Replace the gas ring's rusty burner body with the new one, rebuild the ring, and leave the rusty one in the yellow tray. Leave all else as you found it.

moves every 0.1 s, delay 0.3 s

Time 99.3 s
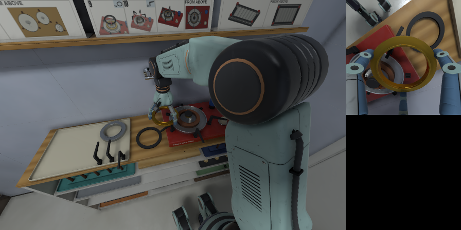C545 R491606356501600500431501573135t500425648i567538647m436537647e532519283 E477545

R469515486
R484525493
R494530498
R499532499
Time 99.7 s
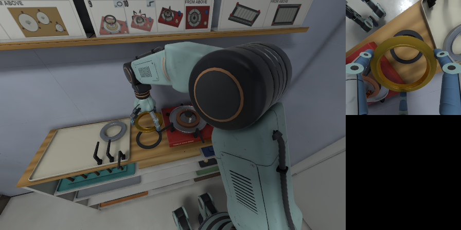C545 R471609347501600500431501573135t500425648i567538647m436537647e525521283 E477545

R500532500
R501533500t501517503i475484504m524485503
R501529500
R501523500
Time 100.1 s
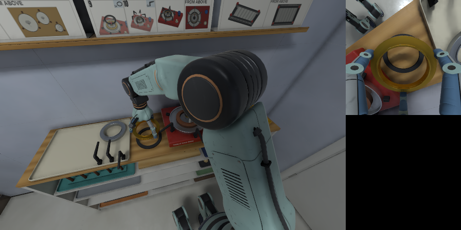C545 R469622346501600500431501573135t500425648i567538647m436537647e521524286 E477545

R500512500
hold
hold
hold
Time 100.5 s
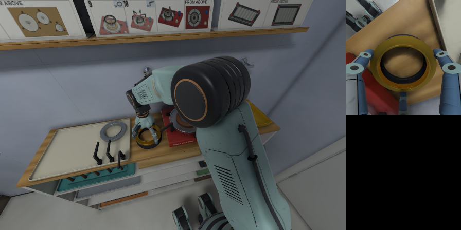C545 R469634346501600500431501573135t500424647i567537647m436536647e518528290 E477545

hold
R500500500
R500502500
R500504501t501518503i476485504m524486503
R500504501500500501500
R500504501
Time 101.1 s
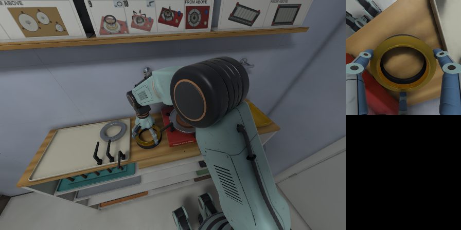C545 R469634346501600500431500573135t500424647i567537647m436536647e518528290 E477545

R500504501
R500504500t501518503
R500504500t501518503
R500504500t501518503
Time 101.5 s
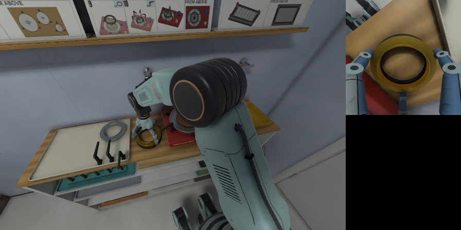C545 R469636347500600500431500573135t500424647i567537647m436536647e518529291 E477545

R500504500t501518503
R500504499t501518503
R500499500t501518503
Rt501518503
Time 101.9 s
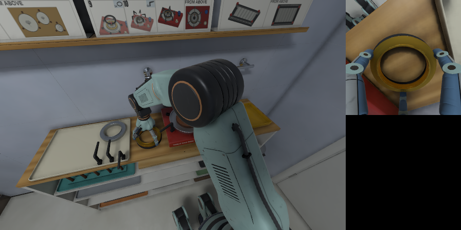C545 R469638347500600500431500573135t500424647i567537647m436536647e517529292 E477545

Rt502518503
Rt502518503
Rt502518503i477485504
Rt502518503
